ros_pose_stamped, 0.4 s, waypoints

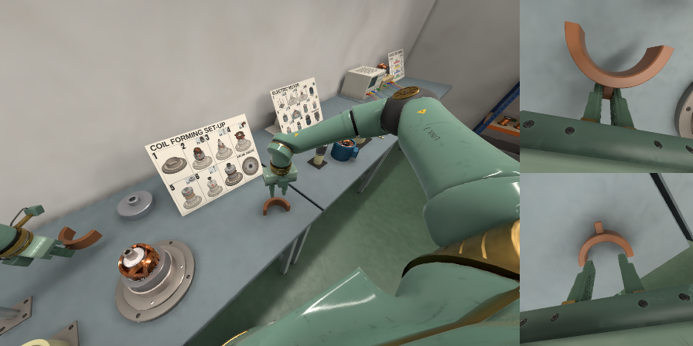R 463 -284 104, -1 -1 -100, -24 -97 1, 36. L 562 408 73, 17 -11 -98, -54 -84 0, 13. Base. Camera 111 -36 617, 65 -31 -69, -44 -90 0
right_pose: {position: {x: 0.4632, y: -0.2836, z: 0.1038}, orientation: {x: 0.993, y: -0.119, z: -0.004, w: 0.004}}
right_gripper: {position: 0.0355}
left_pose: {position: {x: 0.5620, y: 0.4083, z: 0.0725}, orientation: {x: 0.954, y: -0.281, z: 0.098, w: 0.031}}
left_gripper: {position: 0.0132}
base: {forward: 0.0000, left: 0.0000, turn_left: 0.000}

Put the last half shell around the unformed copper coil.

right_pose: {position: {x: 0.5036, y: -0.2884, z: 0.0782}, orientation: {x: 0.992, y: -0.124, z: -0.004, w: 0.004}}
left_pose: {position: {x: 0.5296, y: 0.3875, z: 0.1226}, orientation: {x: 0.933, y: -0.346, z: 0.096, w: 0.036}}
left_gripper: {position: 0.0000}
